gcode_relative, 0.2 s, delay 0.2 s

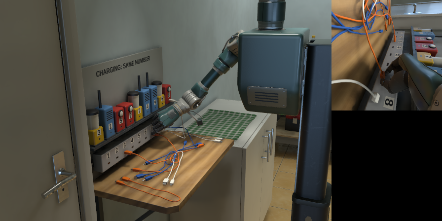R 583 -269 67, 75 5 -66, -1 100 5, 3, tips 18 34 124, 16 59 125, 6 45 62, -10 43 56, -22 42 51. Base. Camera -146 1043 625, 43 -85 -29, -90 -44 -3

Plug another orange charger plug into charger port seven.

G91 G1 X-0.4 Y0.1 Z-0.1 A0.0 B0.0 C0.0 S6.4
M100 (thumb) 0.2 -8.0 1.7
M100 (index) 0.1 6.8 1.9
